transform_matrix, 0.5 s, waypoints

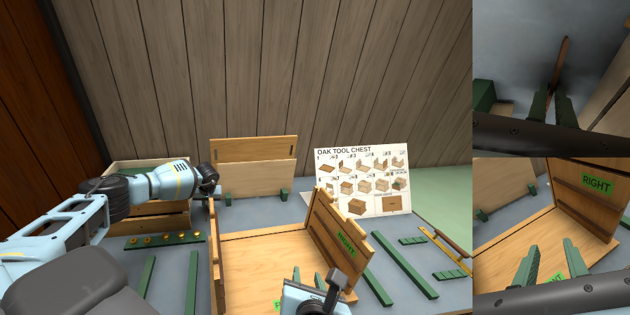R 418 31 148, 84 21 -50, 24 -97 -1, 36. L 578 468 20, 15 22 -96, -58 81 9, 13. Base. Head 31 29. Camera 127 47 600, 75 45 -49, 52 -86 0
right matrix: 0.485 0.238 0.841 0.418 0.109 -0.971 0.212 0.031 0.868 -0.011 -0.497 0.148; gripper: 0.036
left matrix: -0.803 -0.575 0.154 0.578 -0.540 0.813 0.219 0.468 -0.251 0.093 -0.964 0.020; gripper: 0.013
base: 0.000 0.000 0.000
head: 0.543 0.511

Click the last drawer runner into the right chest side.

right matrix: 0.485 0.238 0.841 0.418 0.109 -0.971 0.212 0.031 0.867 -0.011 -0.497 0.148
left matrix: -0.803 -0.575 0.154 0.577 -0.540 0.813 0.219 0.466 -0.251 0.093 -0.964 0.025; gripper: 0.000
head: 0.540 0.512
